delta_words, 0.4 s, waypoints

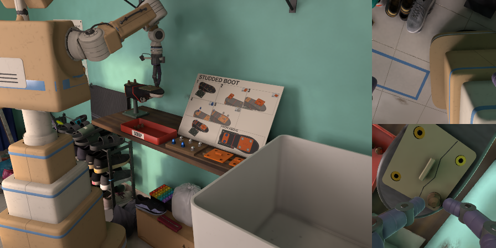R -145 322 1457, -1 100 -1, 18 1 98, 20, tips 0 -18 146, 0 18 147. L -741 543 1419, 0 100 0, 97 0 -26, 126, tips 0 75 146, 0 -74 147. Base. Camera 1269, 0 35 94, 100 0 0

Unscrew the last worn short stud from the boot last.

R down 7 tipright 1 close 1t500501500i500500500 L right 0 tipaway 0 B500500500
